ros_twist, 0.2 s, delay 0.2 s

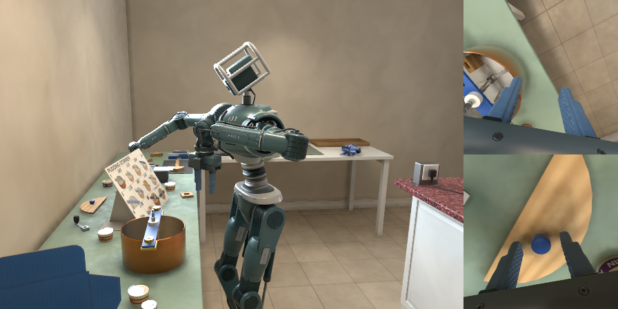R 466 -487 34, 0 0 -100, 46 -89 0, 49. L 347 365 256, 0 0 -100, -54 84 1, 49. Base. Camera 730 1549 654, -37 -90 -22, -93 38 1

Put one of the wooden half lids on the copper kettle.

right_twist: {linear: {x: 0.000, y: 0.000, z: 0.000}, angular: {x: 0.00, y: 0.00, z: 0.00}}
right_gripper: {position: 0.049}
left_twist: {linear: {x: 0.000, y: 0.000, z: 0.000}, angular: {x: 0.00, y: 0.00, z: 0.00}}
left_gripper: {position: 0.049}
cmd_vel: {linear: {x: 0.000, y: 0.000}, angular: {z: 0.00}}
